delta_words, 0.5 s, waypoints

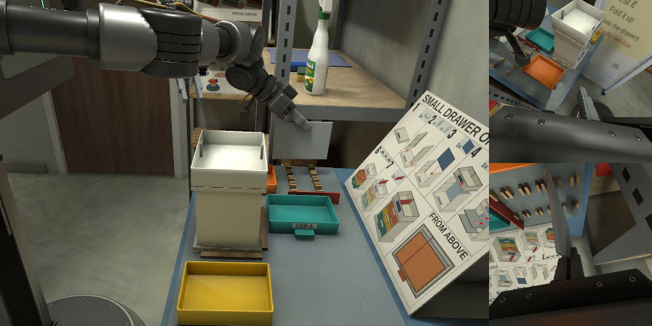R 167 322 840, 76 65 5, -8 1 100, 3. L -119 269 865, 28 67 -69, -93 0 -37, 29. Base. Camera 1332, 2 46 89, 100 -4 0

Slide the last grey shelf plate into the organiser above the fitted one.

R left 124 up 50 near 10 tipnear 5 ccw 30 tipleft 4 close 3 L right 0 B500500500
